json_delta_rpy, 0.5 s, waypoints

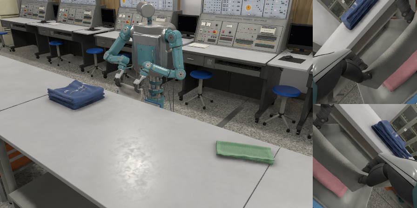R 365 -111 779, -7 0 -100, 100 4 -7, 2, tips 15 33 126, 21 50 125, 4 51 126. L 372 96 775, -7 1 -100, -99 13 7, 2, tips 16 -33 125, 21 -50 126, 8 -50 125. Base. Camera 1922 1385 1598, -74 -53 -42, -58 81 0

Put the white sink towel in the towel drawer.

{"right": {"position": {"x": -36.6, "y": -2.1, "z": -88.6}, "rotation": {"roll": -0.2, "pitch": 5.4, "yaw": -0.1}, "grip": 0.00, "thumb": {"thumb_x": 5.1, "thumb_y": 40.5, "thumb_z": -19.2}, "index": {"index_x": -2.7, "index_y": -22.0, "index_z": -12.5}, "middle": {"middle_x": 1.7, "middle_y": -13.9, "middle_z": -7.5}}, "left": {"position": {"x": -34.9, "y": -3.2, "z": -87.8}, "rotation": {"roll": 0.7, "pitch": 5.6, "yaw": 0.0}, "grip": 0.00, "thumb": {"thumb_x": 4.2, "thumb_y": -39.0, "thumb_z": -18.9}, "index": {"index_x": -3.0, "index_y": 25.3, "index_z": -13.5}, "middle": {"middle_x": -3.1, "middle_y": 11.7, "middle_z": -7.5}}}
